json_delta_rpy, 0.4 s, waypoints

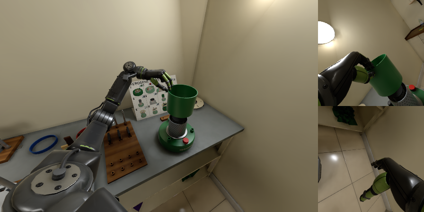R 224 -325 511, -10 -20 -97, 99 7 -12, 96, tips 15 -12 123, 21 106 124, 4 106 125, -13 107 122, -28 104 102. L 524 286 1200, 19 -65 -74, -18 71 -68, 1, tips 14 -40 123, 22 -56 125, 5 -56 125, -10 -43 56, -22 -42 51. Base. Head 34 35. Camera 95 51 1437, 68 46 -57, 56 -83 0

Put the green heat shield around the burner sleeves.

{"right": {"position": {"x": -0.4, "y": 0.1, "z": 0.3}, "rotation": {"roll": 0.0, "pitch": -0.1, "yaw": 0.0}, "thumb": {"thumb_x": -0.1, "thumb_y": 0.1, "thumb_z": 0.0}, "index": {"index_x": 0.0, "index_y": -0.1, "index_z": 0.0}, "ring": {"ring_x": 0.0, "ring_y": -0.1, "ring_z": 0.0}}, "left": {"position": {"x": -2.2, "y": 3.3, "z": -22.0}, "rotation": {"roll": -0.4, "pitch": 0.5, "yaw": -1.3}, "grip": 0.00, "thumb": {"thumb_x": 3.5, "thumb_y": -19.3, "thumb_z": -8.1}, "index": {"index_x": -1.3, "index_y": 11.6, "index_z": -4.6}, "middle": {"middle_x": 0.3, "middle_y": 10.9, "middle_z": -5.4}, "ring": {"ring_x": -0.1, "ring_y": 0.2, "ring_z": 0.1}, "little": {"little_x": 0.5, "little_y": 0.4, "little_z": 0.1}}, "base": {"forward": -0.6, "left": 0.1, "turn_left": 0.0}}
